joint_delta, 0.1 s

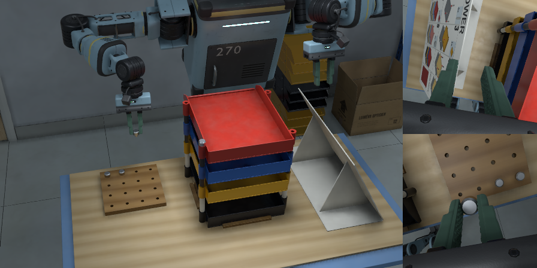R joints 86 94 -73 130 -101 75 -138, 362 -438 208, 26 -2 -97, -9 -100 0, 19. L joints 131 27 -91 89 99 -94 62, 525 121 417, 26 1 -97, 0 -100 -1, 30. Torso joints 480. Base. Camera 1754 -544 1240, -78 18 -60, 23 97 0

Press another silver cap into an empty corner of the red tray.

R542467568495559597509481 B500500500
